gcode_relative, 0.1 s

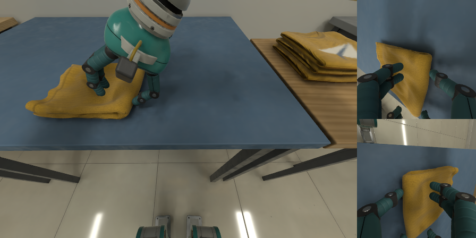R 367 120 55, 0 58 -82, 1 82 58, 50, tips 0 -34 145, 12 33 147, -12 33 147. L 491 112 55, -1 57 -82, 1 -82 -57, 49, tips 0 34 146, 12 -33 146, -12 -33 146. Base. Head 0 55. Camera 180 0 228, 57 0 -82, 0 -100 0

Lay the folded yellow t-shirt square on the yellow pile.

T1 G91 G1 X0.0 Y0.0 Z-2.0 A0.0 B0.0 C0.0 S50.1
T2 G91 G1 X0.0 Y0.0 Z-3.0 A0.0 B0.0 C0.0 S49.9
